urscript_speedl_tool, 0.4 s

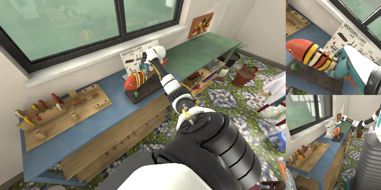R 6 537 686, -3 100 -3, -63 1 78, 30, tips 14 15 125, 15 75 125, 6 45 63, -10 42 56, -22 42 51. Base. Head -43 49. Camera 740, 0 76 65, 100 0 0

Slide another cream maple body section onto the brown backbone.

speedl(in_tool([0.005, 0.001, 0.011, 0.00, 0.00, 0.00]), a=5)
rq_move(216)
set_thumb([0.000, 0.000, 0.000])
set_index([0.000, 0.000, 0.000])
set_middle([0.000, 0.000, 0.000])
set_ring([0.000, 0.000, 0.000])
set_little([0.000, 0.000, 0.000])
set_base([0.000, 0.000, 0.000])
set_head([0.00, 0.00])
